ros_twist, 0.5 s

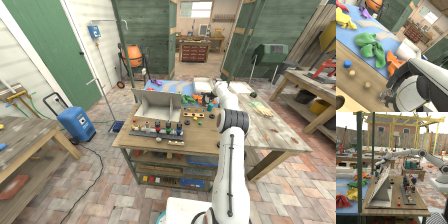R 910 -86 86, 3 0 -100, 100 8 3, 19, tips 22 46 176, 33 87 178, 9 86 178, -14 57 91, -30 56 82. Base. Head 6 40. Camera 28 165 712, 76 9 -64, 11 -99 0

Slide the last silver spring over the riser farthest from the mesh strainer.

twist: {linear: {x: -0.064, y: 0.046, z: 0.108}, angular: {x: 0.00, y: 0.00, z: -0.03}}
gripper: {position: 0.004}
thumb: {thumb_x: 0.001, thumb_y: 0.002, thumb_z: 0.000}
index: {index_x: 0.000, index_y: -0.002, index_z: 0.000}
middle: {middle_x: 0.000, middle_y: -0.003, middle_z: -0.002}
ring: {ring_x: 0.000, ring_y: 0.002, ring_z: -0.013}
little: {little_x: -0.001, little_y: 0.004, little_z: -0.011}
cmd_vel: {linear: {x: 0.000, y: 0.000}, angular: {z: 0.000}}
head: {pan: 0.00, tilt: 0.00}
